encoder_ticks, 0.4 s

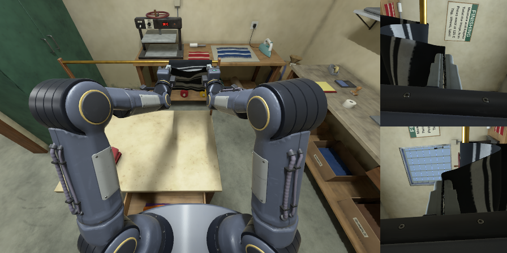R joints -40 41 -33 96 13 -42 -100, 698 -90 1261, 99 7 8, 8 0 -100, 2. L joints -28 37 -18 96 12 -44 -109, 698 103 1258, 99 -7 8, -8 0 100, 2. Torso joints 591. Base. Head 0 50. Camera 51 0 1600, 64 0 -77, 0 -100 0
1596,2509,1675,3137,2196,1567,913,2,1725,2469,1840,3145,2189,1546,811,2,591,0,0,2048,2048,2616

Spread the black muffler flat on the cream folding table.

1518,2417,1632,3098,2277,1718,804,0,1644,2376,1794,3105,2297,1696,698,0,591,0,0,2048,2049,2616
